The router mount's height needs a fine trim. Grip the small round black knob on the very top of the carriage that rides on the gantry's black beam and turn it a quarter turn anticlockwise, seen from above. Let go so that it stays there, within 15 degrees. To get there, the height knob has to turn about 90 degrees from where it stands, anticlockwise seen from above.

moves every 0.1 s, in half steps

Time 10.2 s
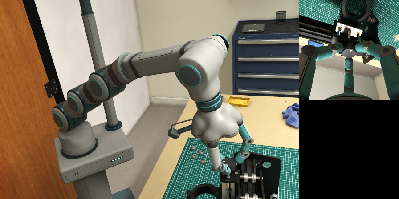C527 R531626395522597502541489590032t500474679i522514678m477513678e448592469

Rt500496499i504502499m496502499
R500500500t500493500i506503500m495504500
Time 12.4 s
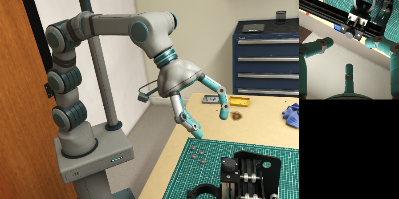C527 R519602405541584465550511586079t500450679i543525678m457525678e411556502

hold
hold
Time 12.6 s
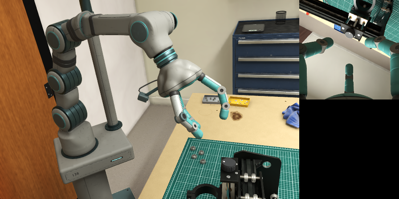C527 R519602405541584465550511586079t500450679i543525678m457525678e411556502

hold
hold
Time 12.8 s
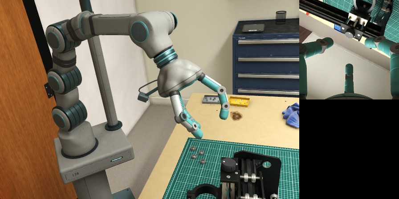C527 R519602405541584465550511586079t500450679i543525678m457525678e411556502

hold
hold
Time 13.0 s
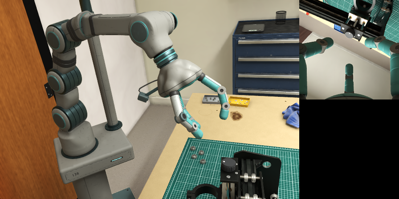C527 R519602405541584465550511586079t500450679i543525678m457525678e411556502

hold
hold
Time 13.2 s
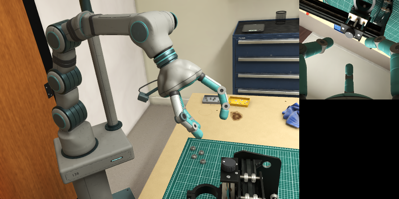C527 R519602405541584465550511586079t500450679i543525678m457525678e411556502

hold
hold
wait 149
done
